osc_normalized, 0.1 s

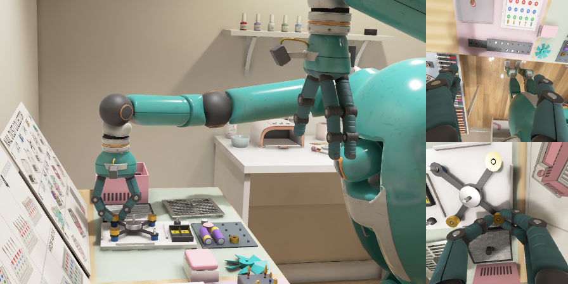R 629 -192 43, 0 -1 -100, 99 -11 0, 10, tips 0 -14 145, 12 13 146, -12 14 147. L 383 302 318, 0 0 -100, 0 -100 0, 126, tips 0 75 145, 12 -74 147, -12 -74 147. Base. Camera 746 1070 481, -25 -95 -21, -97 25 4

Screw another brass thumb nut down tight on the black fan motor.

[-0.001, -0.003, -0.006, -0.007, -0.008, -0.314, 1.00, 0.000, 0.000, 0.000, 0.000, 0.000, 0.000, 0.000, -0.007, 0.000, 0.000, 0.000, 0.000, 0.000, 0.000, 0.000, -1.00, 0.000, 0.000, 0.000, 0.000, 0.000, 0.000, 0.000, 0.000, 0.000, 0.000, 0.000, 0.000]
